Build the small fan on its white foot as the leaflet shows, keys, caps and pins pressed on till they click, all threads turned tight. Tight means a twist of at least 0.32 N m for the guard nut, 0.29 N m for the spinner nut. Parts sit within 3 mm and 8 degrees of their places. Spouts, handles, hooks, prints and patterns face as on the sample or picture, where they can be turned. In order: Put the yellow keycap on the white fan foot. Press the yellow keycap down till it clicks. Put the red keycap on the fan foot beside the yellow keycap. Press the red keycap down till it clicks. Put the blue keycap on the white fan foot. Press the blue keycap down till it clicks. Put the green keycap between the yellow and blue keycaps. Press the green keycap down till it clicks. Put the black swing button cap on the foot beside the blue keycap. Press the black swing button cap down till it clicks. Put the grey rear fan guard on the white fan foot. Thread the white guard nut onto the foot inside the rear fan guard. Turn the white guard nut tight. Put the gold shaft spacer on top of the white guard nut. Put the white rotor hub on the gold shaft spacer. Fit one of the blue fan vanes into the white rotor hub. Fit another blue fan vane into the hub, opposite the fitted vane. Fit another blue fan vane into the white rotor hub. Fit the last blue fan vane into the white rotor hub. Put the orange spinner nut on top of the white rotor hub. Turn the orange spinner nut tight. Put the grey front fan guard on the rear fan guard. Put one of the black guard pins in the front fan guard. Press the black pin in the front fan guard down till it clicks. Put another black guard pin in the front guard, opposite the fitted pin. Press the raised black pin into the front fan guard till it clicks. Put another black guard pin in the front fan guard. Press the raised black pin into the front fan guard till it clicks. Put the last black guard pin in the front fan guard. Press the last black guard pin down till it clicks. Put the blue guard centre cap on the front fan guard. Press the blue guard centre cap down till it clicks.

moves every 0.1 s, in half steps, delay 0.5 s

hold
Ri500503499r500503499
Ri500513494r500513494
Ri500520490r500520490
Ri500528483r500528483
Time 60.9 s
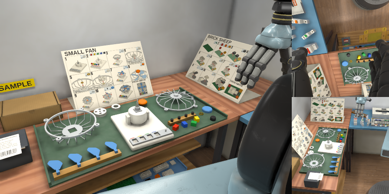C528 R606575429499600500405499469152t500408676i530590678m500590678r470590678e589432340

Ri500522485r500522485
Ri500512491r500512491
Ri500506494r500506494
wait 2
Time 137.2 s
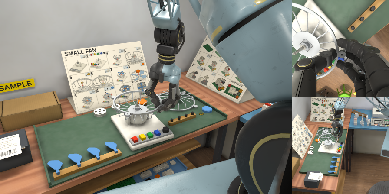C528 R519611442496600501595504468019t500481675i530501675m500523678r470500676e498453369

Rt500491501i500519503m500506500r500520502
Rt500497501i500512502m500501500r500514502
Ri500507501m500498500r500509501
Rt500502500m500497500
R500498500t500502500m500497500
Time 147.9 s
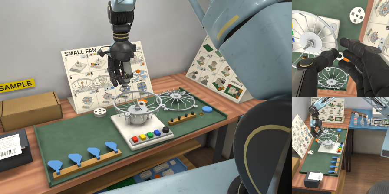C528 R478600471500600499445501583007t500484676i530506678m500515678r470506678e507462382

Rt500441496i500586471m500557495r500585472
Rt500461492m500541493
Rt500479493i500521485m500522494r500520484
Rt500490496i500508493r500509492
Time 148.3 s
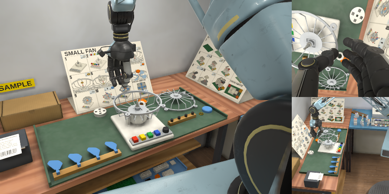C528 R478600471500600499445501583021t500479680i530524684m500523682r470525684e507462382

Rt500494498r500505496
R500496500t500496498r500505496
R502492501500498500500t500498499r500504496
R505488504500494500500t500502500m500497500
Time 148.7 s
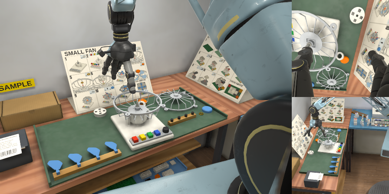C528 R478600471500600499445501583146t500416679i530620661m500585680r470618663e507462382

R512486508500490500500t500506500m500493500
R519488512500486500500t500509500m500490500
R526494516501482498500t500511499m500490499
R530500520499478498500t500509499m500490499
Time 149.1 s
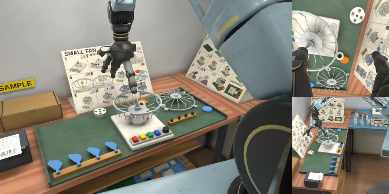C528 R478599471500600499445501583152t500408676i530624657m500590678r470623659e507462382

R529504521499476498500t500508500m500490500
R531508522501476498500t500507500m500490500
R530510520501476498500t500507500m500489500
R528512519501476498500t500507499m500489500
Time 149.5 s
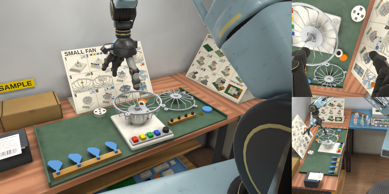C528 R481597473500600499438501578142t500416677i530625657m500581679r470621661e509461382

R527516521501476498500t500507499m500489500
R526522518501476498500t500508499m500488500
R524526516501476498500t500508500m500488500
R519528514501476498500t500509500m500488500
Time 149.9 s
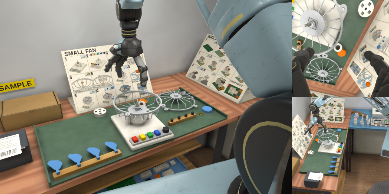C528 R487598477502600499425502567120t500425676i530625657m500569678r470621661e513463385

R517530512501476498500t500509500m500488500
R516534509501476498500t500509500m500488500
R512534508501476498500t500509500m500490500
R508534507501476498500t500509500m500495500
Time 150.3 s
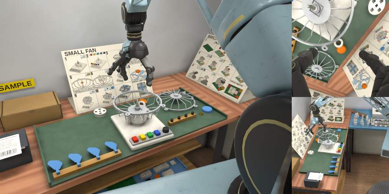C528 R493602481503600500415503552098t500434676i530625657m500555678r470621661e517466389

R508536507501476498500t500510500m500497500
R505538504500476500500t500511500
R504538501500478500500t500512500
R502538501502482499500t500501500i500499501m500496500r500504497
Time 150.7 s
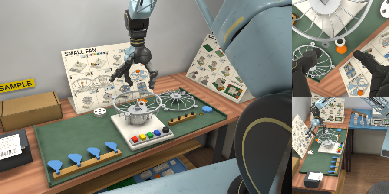C528 R496608483505600500407504537074t500443676i530625657m500541678r470621661e519470393

R502538501502488499500t500503499i500497503m500491498r500502498
R500532500t500502500i500500501m500499500r500504497
R502528501500498500500t500505500m500503500
R502520501t500501500m500504501
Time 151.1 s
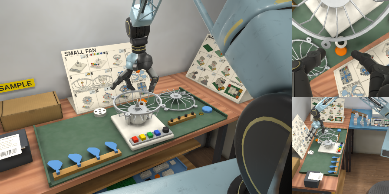C528 R498616485505600501402505520059t500454676i530625657m500537678r470621661e521474396

R500512500t500502500i500499501m500497500r500499501
R500506500i500500499m500501500r500501499
Ri500500499m500499500r500501499
Rt500502500i500501499m500503500
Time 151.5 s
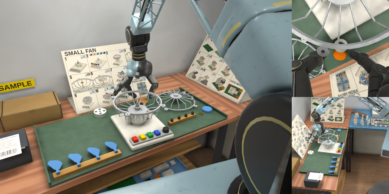C528 R498623485506600502401505513051t500458675i530624658m500532677r470624658e521478399

hold
Rr500502498
R500506500
R500516500500502500500
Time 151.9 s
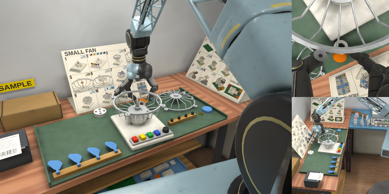C528 R498626485506600502401505512050t500460676i530623658m500534678r470624658e521480400

R500528500
R500538500
R502536501
R502524501
R500512500
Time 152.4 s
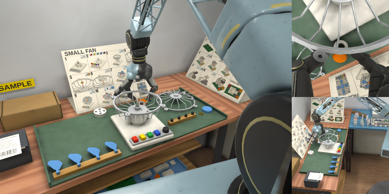C528 R498627485506600502401505512051t500462676i530625657m500536678r470623659e521480400

hold
hold
Rt500501500m500499500r500502498
Rt500505500m500496500
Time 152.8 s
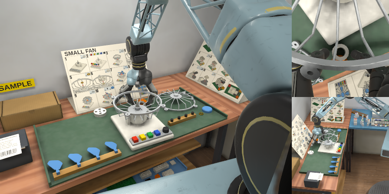C528 R498634485506600502401505513051t500462676i530625657m500536678r470623659e520485402

hold
Rt500505500m500496500
Rt500505500m500496500
Rt500504500m500496500
Rt500504500m500496500
Rt500499500m500500501
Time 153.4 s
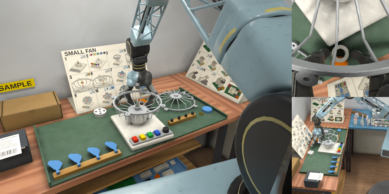C528 R498635485506600502401505513049t500463676i530625657m500535678r470622659e520486402

Rt500502499i500498502m500496499r500502498
Rt500505498i500493506m500491497r500498502
Ri500493506r500493505
Rt500506499i500492506m500492498r500491507
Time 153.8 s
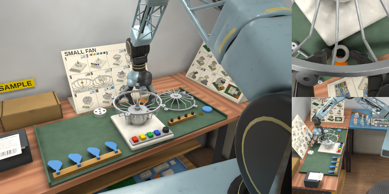C528 R498635485506600502401505513038t500468676i530625657m500530678r470622660e520486402

Ri500492506r500492506
Ri500492506r500496503
Ri500492505
R500498500i500492505m500491498
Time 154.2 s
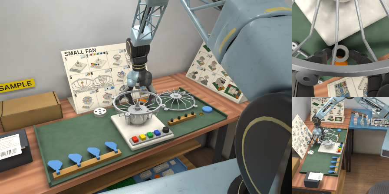C528 R498635485506600502401505513036t500469675i530621660m500529678r470620661e520486402

R500486500i500492505
R501470498t500506499i500492505m500490498r500499500
R501450498500498500500i500492504
R501436498498494499500
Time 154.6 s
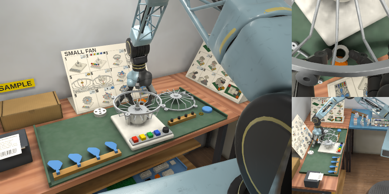C528 R498635485506600502401505513036t500470675i530612667m500529678r470608670e520486402

R497416497494484500500m500490497r500495503
R490402493489474501500i500496501r500493504
R479394485487464502500
R468400475485460502500
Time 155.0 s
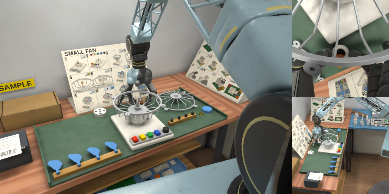C528 R498631485506600502401505513035t500470676i530602673m500528678r470607671e520484402

R455412463484460499500r500497501
R439426452484460497500
R424446441485458495500
R415466434483458495500r500497501
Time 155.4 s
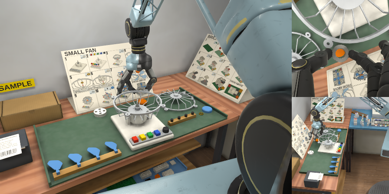C528 R497613484505600499400505499035t500470676i530596676m500528678r470602673e524475397

R414488434483460495500
R412504433485460493500
R414522432485460493500
R417538435486458491500
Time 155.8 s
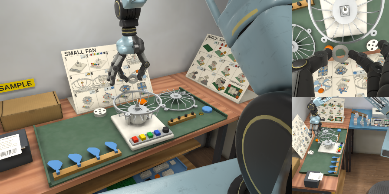C528 R487595476507599490405504470035t500470676i530594676m500528678r470598675e525467392

R429560445488460492500
R437574452488460490500e431552506
R451590462488460490500
R463600472491460489500
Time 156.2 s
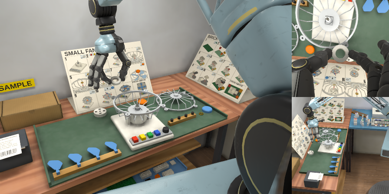C528 R469593462515597483418503443035t500470676i530594676m500528678r470596676e516467390

R476600482493464489500
R486592490494470492500
R491576495497478495500
R497562497499486498500
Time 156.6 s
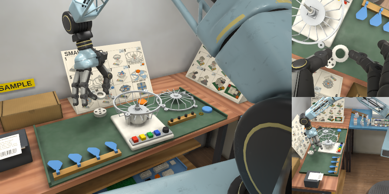C528 R455606450527594480438501421035t500470676i530594676m500528678r470596676e503475391

R498540499
R502526501
hold
hold
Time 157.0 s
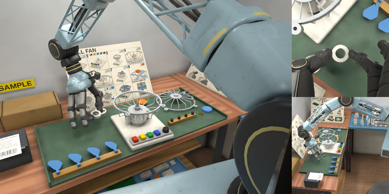C528 R451626447538591483459500409035t500470676i530594676m500528678r470596676e492491394

hold
hold
R500500500
R500504500
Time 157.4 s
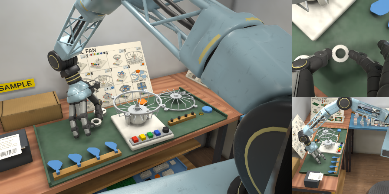C528 R451634447539591484463500407035t500470676i530594676m500528678r470596676e489498395

R500506500
R500508500
R500500500
R501498498
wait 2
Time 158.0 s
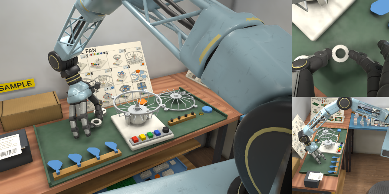C528 R451634447539591484463500407035t500470676i530594676m500528678r470596676e489498396

hold
hold
Rt500504499m500494499
Rt500501500m500499500
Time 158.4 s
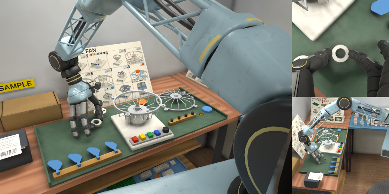C528 R451634447539591484463499407035t500470676i530594676m500528678r470596675e489498396

Rt500499500m500501500
R500498500
Rt500499500m500500499
Rt500498500m500501500
Rt500495500i500504498m500504500r500504498
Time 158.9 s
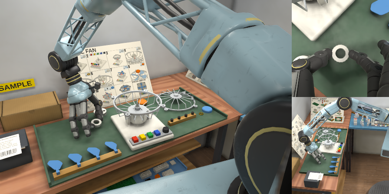C528 R451634447539591484463499407036t500470676i530594676m500529678r470596676e489498396

Rt500492500i500516492m500508500r500515492
Ri500520489m500506500r500520489
Rt500496500i500516490r500519488
Ri500515489r500514490
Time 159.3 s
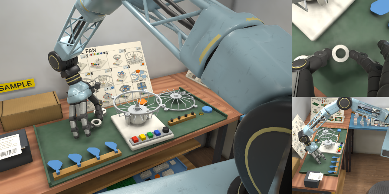C528 R451634447539591484463499407039t500468676i530594676m500530678r470596676e489498396

Rr500506495
Ri500509493r500508493
Rr500505496
Rr500505496
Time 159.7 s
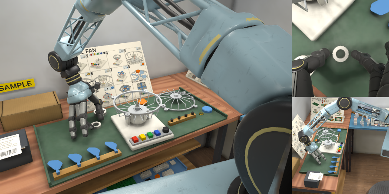C528 R451634447539591484463500407052t500461676i530610668m500537678r470613667e489498396

Rr500502498
hold
hold
R500486500r500503497
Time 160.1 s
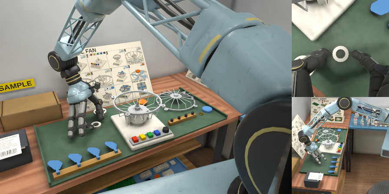C528 R451634447539591484463500407053t500461676i530623658m500537678r470622660e489498396

R502476501503500505500r500503497
R504476499509500519500
R507484498515500534500
R507490498516500543500
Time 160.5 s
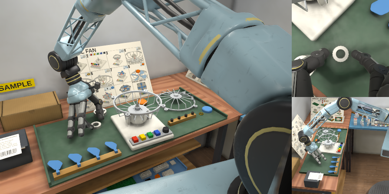C528 R451634447539591484463500407053t500461676i530624657m500537678r470623659e489498396

R505490497518500545500
R505492497514500538500
R503492497511500526500
R502496499506500514500
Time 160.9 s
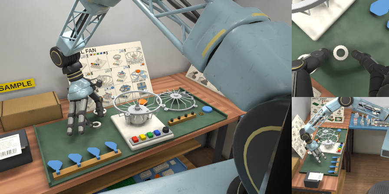C528 R451631447531594488463500407053t500461676i530624657m500537678r470622659e492492395

hold
R500500500
hold
hold
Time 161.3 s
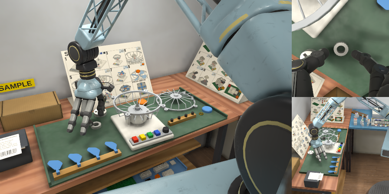C528 R451629447505600499463501407053t500461676i530624657m500537678r470622659e507477394

hold
Rt500497501i500499501m500503501r500502498
Rt500484504i500491507m500516503r500494504
Rt500465505i500479515m500529504r500482513
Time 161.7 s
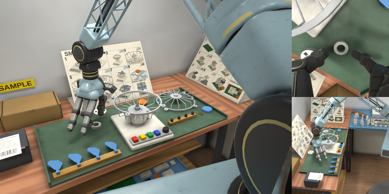C528 R451629447501600501463501407053t500461676i530624657m500537678r470622659e510475393

Rt500453500i500472518m500544500r500480513
Rt500458495i500475514m500539497r500479511
Rt500476495r500488505
Rt500489496r500496500
hold
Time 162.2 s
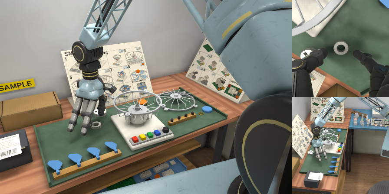C528 R451629447501600501463501407069t500453679i530619661m500546680r470617664e510475393

hold
R500486500r500502498
R500474500500498500500
R501474498500486500500
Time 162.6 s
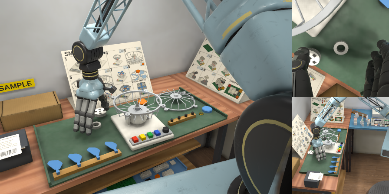C528 R451629447501600501463501407152t500410677i530592677m500589679r470588681e510475393

R503486497500472500500t500502500i500497500m500499499r500498500
R502502499498456499500t500505500i500494500m500495499r500495500
R500510500500446500500t500508500i500491500m500492500r500492500
R500514500500450500500t500510500i500490500m500491500r500490500
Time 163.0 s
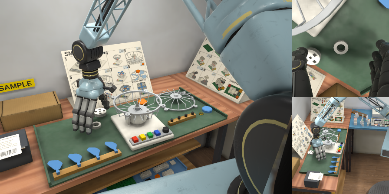C528 R451627447501600501463501407152t500408676i530591678m500590679r470591678e511474393

R500512500500460500500t500510500i500490500m500490500r500490500
R500506500500472500500t500509500i500490500m500490500r500490500
R500506500500482500500t500507500i500490500m500489500r500490500
Rt500506499i500489500m500489500r500489500
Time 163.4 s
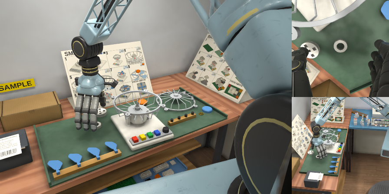C528 R451625446501600500486500401152t500411676i530586678m500586678r470587678e514473393

Rt500506499i500489500m500489500r500489500
Rt500507499i500488500m500489500r500489500
Rt500508500i500488500m500489500r500489500
Rt500509500i500488500m500489500r500489500
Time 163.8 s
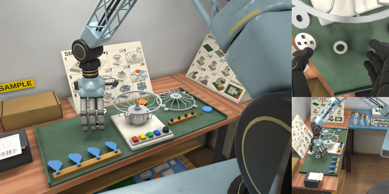C528 R451627446500600501512501401128t500423677i530573678m500574678r470574678e517476396

Rt500509500i500489500m500489500r500489500
Rt500510500i500489500m500488500r500489500
Rt500510500i500488500m500488500r500488500
Rt500511500i500489500m500488500r500488500
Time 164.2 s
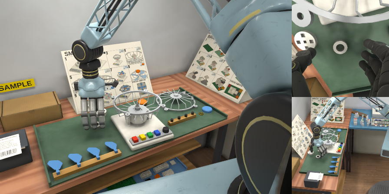C528 R451628446500600501514500401107t500430676i530560678m500560678r470561678e517476397

Rt500510500i500495500m500495500r500495500
Rt500510500i500496500m500495500r500495500
Rt500511500r500497500
Rt500512500
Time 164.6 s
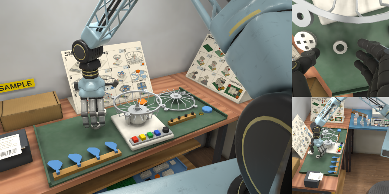C528 R451628446500600500514500401084t500440676i530546678m500547678r470547678e517476397

Rt500502500i500498500m500497500r500497500
Rt500504499i500496499m500496499r500496499
Rt500502500i500499500m500500499r500499500
Rm500500499
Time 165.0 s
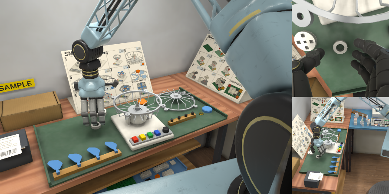C528 R451628446500600500514500401064t500451676i530538678m500538678r470539678e517476397

Rt500505500i500499500m500499500r500499500
Rt500502500i500501500m500501501r500501500
R500500500500496500500
R500504500500490500500
R499506502500482500500
R499508502500472500500
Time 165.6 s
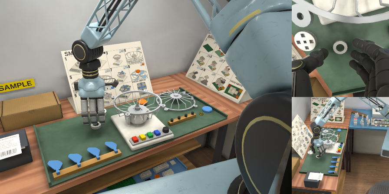C528 R451628446500600500514500401052t500460676i530535678m500535677r470536678e517476397

R500510500500464500500
R501514498500460500500
R500520500500466500500
R500530500500482500500
R500530500
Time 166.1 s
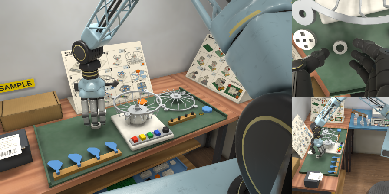C528 R451628446500600500521500402052t500461676i530536678m500536678r470536678e518477398

R500522500
R500510500t500504500i500497500m500496500r500496500
Rt500505500i500495500m500494500r500495500
Rt500505500r500495500
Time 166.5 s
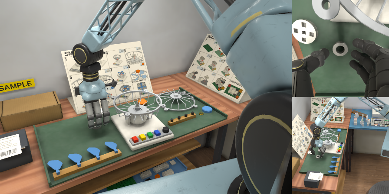C528 R451631446500600500545500411052t500461676i530536678m500536678r470536678e521481400

Rt500505500i500495500m500494500r500495500
Rt500505500i500495500m500494499r500495500
Rt500505500m500493499r500495500
Rt500505500i500496500m500493499r500495500
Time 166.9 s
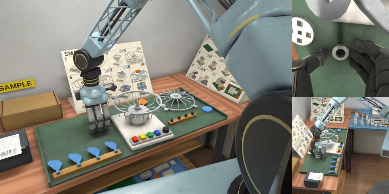C528 R451636446500600500547500412051t500462676i530536678m500536678r470536678e520484402

Rt500505500i500496500r500495500
Rt500501500i500496500m500499500r500495500
Ri500496501r500494500
Rt500499500i500496501
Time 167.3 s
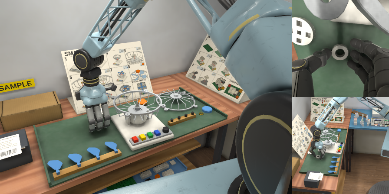C528 R451636446500600500547500412043t500467676i530530678m500534679r470529678e520484402

Ri500495500r500493499
Ri500494499r500493499
Ri500494500r500494500
Ri500494500r500495500
